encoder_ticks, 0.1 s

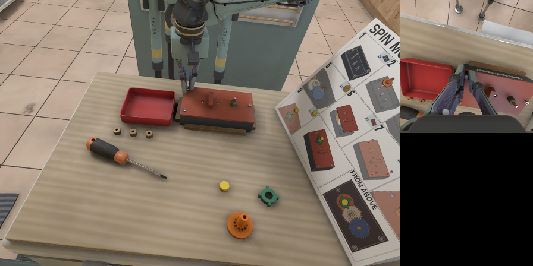R joints -87 111 61 133 55 94 -68, 511 60 79, 0 0 -100, -27 96 0, 8. Torso joints 562. Base. Camera 1032 135 516, -63 -3 -78, -14 99 7
1055,3316,2746,3565,2675,3122,1270,8,562,0,0,2048

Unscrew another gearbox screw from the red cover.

1059,3323,2749,3562,2672,3117,915,0,562,0,0,2048
